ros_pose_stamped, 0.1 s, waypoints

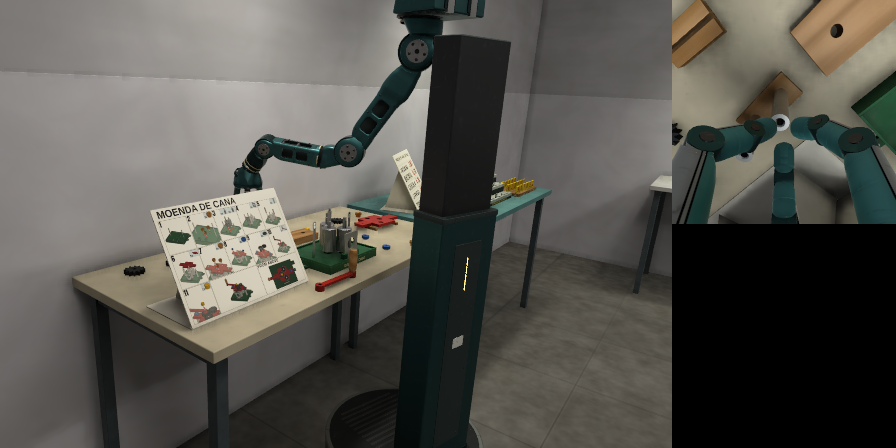R 463 339 147, 0 0 -100, -88 -48 0, 16, tips 0 -16 152, 14 8 153, -14 8 153. Base. Camera -984 1101 576, 76 -59 -27, -61 -79 4
pose: {position: {x: 0.4635, y: 0.3390, z: 0.1469}, orientation: {x: 0.860, y: -0.510, z: -0.001, w: 0.002}}
gripper: {position: 0.0156}
thumb: {thumb_x: 0.0000, thumb_y: -0.0161, thumb_z: 0.1521}
index: {index_x: 0.0135, index_y: 0.0078, index_z: 0.1527}
middle: {middle_x: -0.0143, middle_y: 0.0083, middle_z: 0.1528}
base: {forward: 0.0000, left: 0.0000, turn_left: 0.000}

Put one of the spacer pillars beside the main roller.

pose: {position: {x: 0.4639, y: 0.3376, z: 0.1476}, orientation: {x: 0.863, y: -0.505, z: 0.001, w: 0.001}}
gripper: {position: 0.0152}
index: {index_x: 0.0127, index_y: 0.0070, index_z: 0.1521}
middle: {middle_x: -0.0140, middle_y: 0.0085, middle_z: 0.1529}
base: {forward: 0.0047, left: 0.0001, turn_left: 0.031}
